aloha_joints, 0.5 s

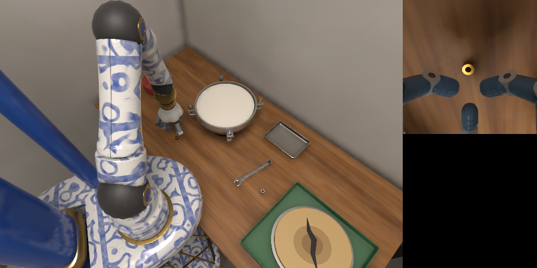R joints -63 38 2 122 -2 21 84, 222 342 827, -1 -1 -100, 95 -30 -1, 25, tips 0 -21 132, 17 10 132, -17 10 132. Torso joints 567. Base. Camera 191 -252 1642, 13 54 -83, 94 -33 -7
[-1.098, 0.664, 0.031, 2.128, -0.036, 0.361, 1.464, 0.17, 0.000, -0.021, 0.132, 0.017, 0.010, 0.132, -0.017, 0.010, 0.132, 0.567, 0.000, 0.000, 0.000]

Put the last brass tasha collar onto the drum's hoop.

[-1.096, 0.756, 0.033, 2.117, -0.046, 0.277, 1.439, 0.17, 0.000, -0.021, 0.132, 0.018, 0.011, 0.133, -0.017, 0.009, 0.133, 0.567, 0.000, 0.000, 0.000]
